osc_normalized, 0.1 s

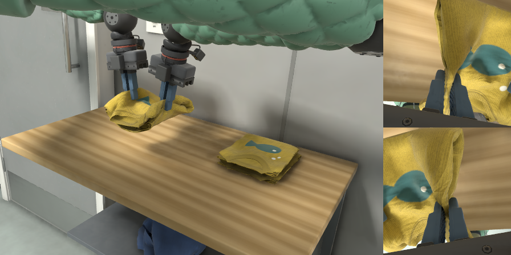R 695 -109 987, -1 17 -98, 1 -98 -17, 7. L 694 10 988, 0 -17 -98, 0 -98 17, 9. Base. Camera -14 -658 1283, 78 51 -37, 56 -82 5

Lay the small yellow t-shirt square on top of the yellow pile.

[0.048, -0.089, 0.013, 0.002, -0.006, 0.001, 0.89, 0.046, -0.088, 0.013, 0.003, -0.005, 0.007, 0.84, 0.000, 0.000, 0.000]
